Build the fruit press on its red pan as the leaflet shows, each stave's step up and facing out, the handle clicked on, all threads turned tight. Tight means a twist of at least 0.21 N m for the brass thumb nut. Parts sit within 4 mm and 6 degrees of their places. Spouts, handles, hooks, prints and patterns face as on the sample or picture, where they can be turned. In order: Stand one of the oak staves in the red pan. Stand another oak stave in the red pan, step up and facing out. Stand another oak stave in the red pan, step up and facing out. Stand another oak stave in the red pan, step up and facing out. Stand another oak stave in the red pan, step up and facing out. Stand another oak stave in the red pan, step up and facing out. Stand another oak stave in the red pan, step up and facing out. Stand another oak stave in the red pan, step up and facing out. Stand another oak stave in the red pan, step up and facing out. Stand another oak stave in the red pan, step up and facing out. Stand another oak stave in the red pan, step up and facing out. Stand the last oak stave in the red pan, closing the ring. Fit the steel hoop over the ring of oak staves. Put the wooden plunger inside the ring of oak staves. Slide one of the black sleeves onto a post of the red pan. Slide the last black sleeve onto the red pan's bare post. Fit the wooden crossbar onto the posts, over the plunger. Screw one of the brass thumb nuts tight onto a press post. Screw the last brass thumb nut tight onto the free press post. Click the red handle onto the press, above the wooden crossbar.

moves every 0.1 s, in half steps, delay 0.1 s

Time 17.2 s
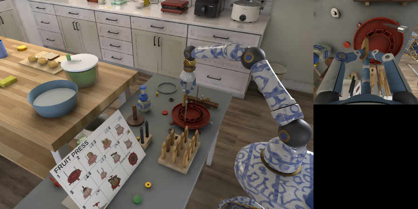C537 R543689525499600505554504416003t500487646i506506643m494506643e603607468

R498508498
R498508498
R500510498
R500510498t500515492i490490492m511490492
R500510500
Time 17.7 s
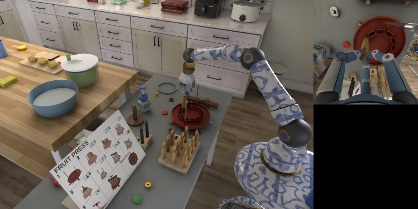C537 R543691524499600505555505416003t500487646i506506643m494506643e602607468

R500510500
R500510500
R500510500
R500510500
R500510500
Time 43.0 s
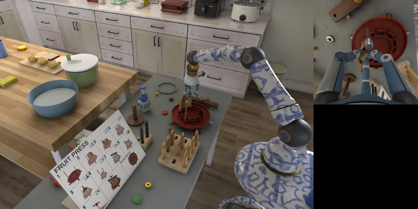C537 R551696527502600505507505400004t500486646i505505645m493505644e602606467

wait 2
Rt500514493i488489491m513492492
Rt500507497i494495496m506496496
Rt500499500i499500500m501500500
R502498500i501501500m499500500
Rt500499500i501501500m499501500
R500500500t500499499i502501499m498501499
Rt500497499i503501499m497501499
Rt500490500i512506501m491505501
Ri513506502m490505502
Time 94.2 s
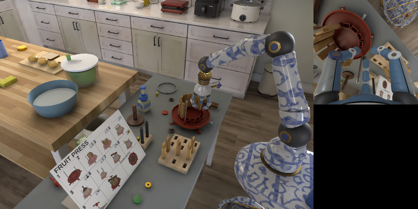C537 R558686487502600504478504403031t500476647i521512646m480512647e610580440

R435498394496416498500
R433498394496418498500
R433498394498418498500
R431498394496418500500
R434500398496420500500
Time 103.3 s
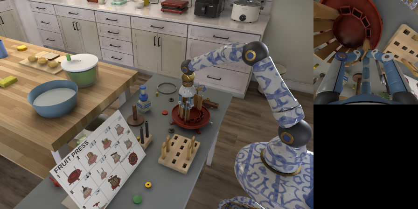C537 R543695498506600501450504414003t500487647i506504644m494505645e596594453

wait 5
Rt500517490i499493498m507488493
Rt500507496i500497499m503495497
R500498500t500499500i501500500m499500500
Rt500499500
Rt500499500i502501500m499501500
Rt500499500i502501500m498501500
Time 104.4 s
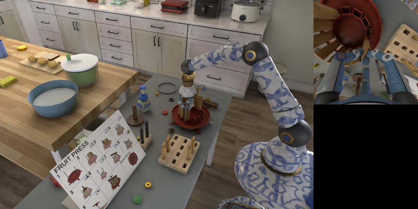C537 R543695498506600501450504414007t500484647i507505644m492506646e596594453

Rt500496500i505502501m495502500
Rt500490499i511506501m488506500
Rt500492499i510505502m489505501
Rt500496500i508504502
hold
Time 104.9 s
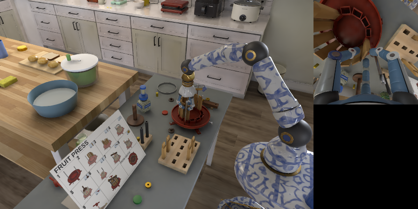C537 R543695498506600501450504414028t500475646i517510645m482511646e596594453

Ri503501501
hold
hold
R500476500
R500450500
R502420498
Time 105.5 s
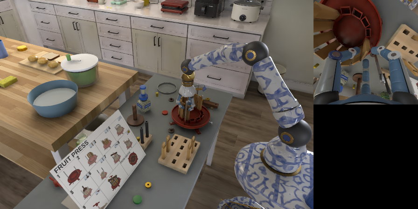C537 R543694498506600501450504414031t500476647i521512647m480512646e597593452

R501404492500504498500
R500412474500522498500
R501438450500542500500
R501480422500564500500
R502516402502582500500
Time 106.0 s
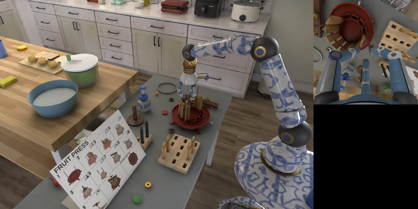C537 R543673492506600501437504422031t500476647i521512647m480512646e601585444

R499540390502592502500
R501548386502596502500
R503550384502598502500
R503548386502598504500
R502546398500588504500
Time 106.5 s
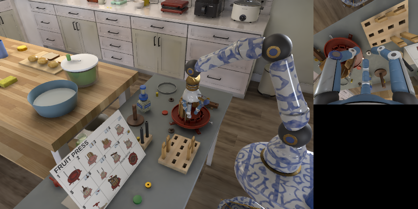C537 R543682464504600500400504493031t500476647i521512647m480512646e602578428

R503542416500574504500
R501540448498546502500
R501534476498520502500
R500522494
R500508498500502500500
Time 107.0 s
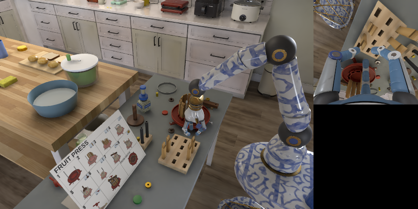C537 R543693446501600500411501546031t500476647i521512647m480512646e600577421

hold
hold
hold
R500512500
R502524498500502500500
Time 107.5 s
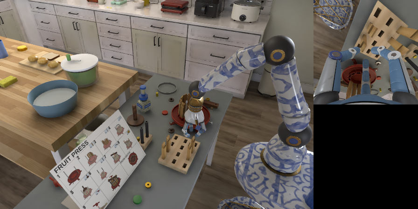C537 R543694445501600500412501547031t500476647i521512647m480512646e599577422

R500530498
R500530500
R500526500
R502520500
R500510500
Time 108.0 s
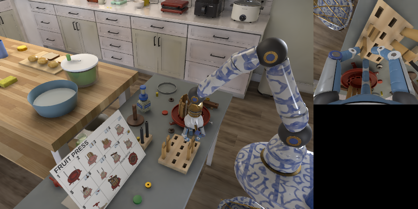C537 R543702445501600500412501547031t500476647i521512647m480512646e595579423

hold
hold
Rt500503500i497499500m502499500
Rt500506500i495498500m504498500
hold
Rt500506500i495497500m504498500
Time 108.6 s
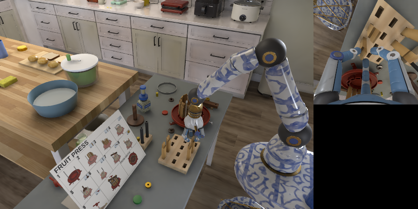C537 R543703445501600500412501547025t500480647i518510647m482511646e595580424

Rt500506500i495497500m504498500
Rt500506500i495497500m504498500
Rt500506500i495497500m504497500
Ri495497500m504497500
Rt500503498i496497498m503498498
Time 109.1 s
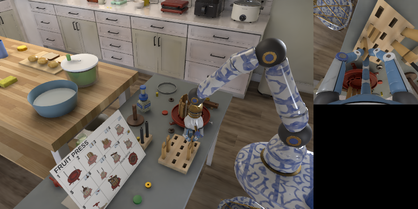C537 R543702445501600500412501547012t500487648i512507647m487508647e595580424

Rt500509495i490493493m510494494
Rt500515492i485490489m515490490
Rt500516491i485489489m515489490
R500500500t500517491i488488491m511490493
Rm509490493
Rt500516492i490488492
Ri490487492m509489493
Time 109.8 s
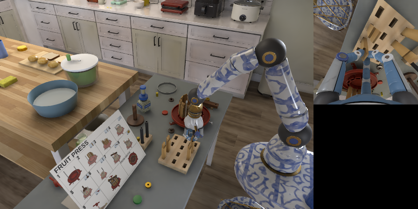C537 R543703445501600500412501547004t500488647i506506645m493506644e595580424

hold
R500496500
R500482500
R500466502t500517490i491486491m508489493
R502450508500498500500
R507440520500496500500
R517442549500490500500i492486492m507489494
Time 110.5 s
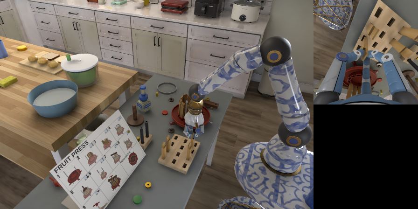C537 R544696446501600500412501547004t500488647i506505645m493506644e598578422

R525450577500482498500
R530452598500478498500
R535450606500476498500
R537448610500476498500t500518490i493486493m506489495
R537450610500476498500
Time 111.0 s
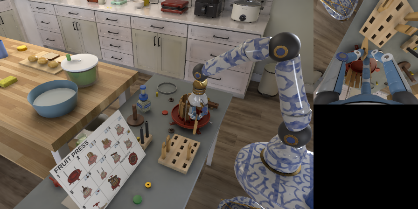C537 R550682466501600499405502533003t500487647i506505645m493505644e606576426

R537450610502474498500
R537450610502474498500i494486492m505489494
R535448610500476498500
R535450606500476498500
R532456594502478498500t500519489i495485493m504489495
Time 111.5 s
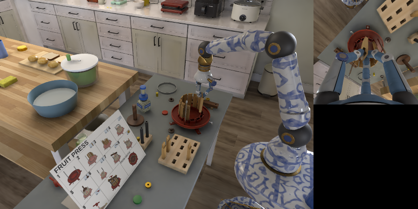C537 R560668495503600499401503510004t500487647i506505645m493505644e607579436

R527466578502482498500
R517490555500488498500
R510520533500494500500i495486494m503488496
R505556514502498500500
R500584504
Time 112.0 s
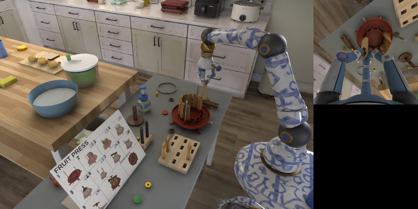C537 R566664513505600499400505496004t500487647i506505645m493505644e607584446

R498594500
R500588500
R500566498
R500542498
R500520500
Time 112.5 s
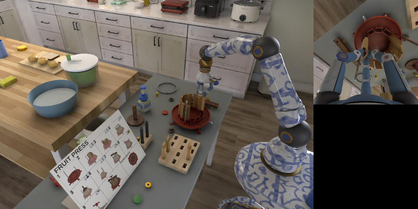C537 R566685514505600500400505496004t500487647i506505645m493505644e604589451

hold
R500500500
hold
hold
R500500500
Rt500520488m503488495
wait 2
R502502498
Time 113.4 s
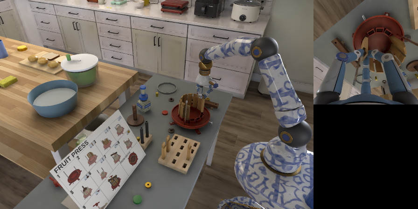C537 R566688514505600500400505496004t500487647i506505645m493505644e603589452

R504504496
R504506498502500500500
R500508500
R498510500
R500510500
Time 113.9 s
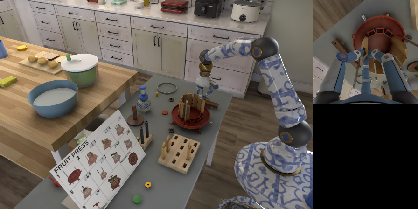C537 R567690513505600501400505496004t500487647i506505645m493505644e603589451

R500510500
R500510500
R500510500
R502510500
R502510500
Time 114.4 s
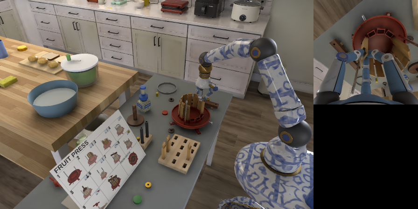C537 R567692513505600501400505496004t500487647i506505645m493505644e603590452

R500510500
R500510500
R500510500
R500508500
R500500500
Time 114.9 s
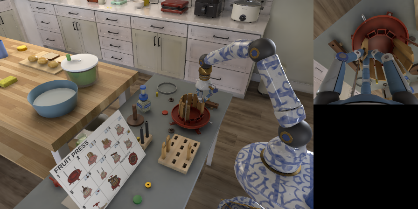C537 R567695513505600501400505496004t500487647i506505645m493505644e602591453

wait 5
Rt500518490i494491495m505492496
Rt500508496i498495498m501496498
R500498500t500499500i501500500m499500500
Ri501500500m499500500
Rt500499500i502501500m498501500
R500500500t500499499i502501500m498501500
Rt500497499i504502500m496502500
